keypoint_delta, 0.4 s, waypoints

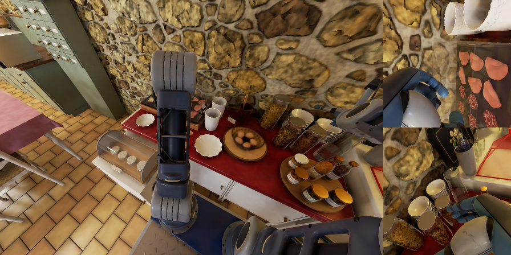R 491 304 348, -1 43 90, 91 39 -17, 81, tips 13 -10 103, 18 89 104, 3 90 105, -11 90 102. L -42 512 679, -40 82 42, -69 3 -72, 16, tips 14 -20 91, 14 -59 92, 5 -37 62, -8 -34 55. Camera 768, 0 74 67, 100 0 0

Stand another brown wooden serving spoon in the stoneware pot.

R500500500 L392545517511517460507517474t500500500i500499500m500500500r500500500
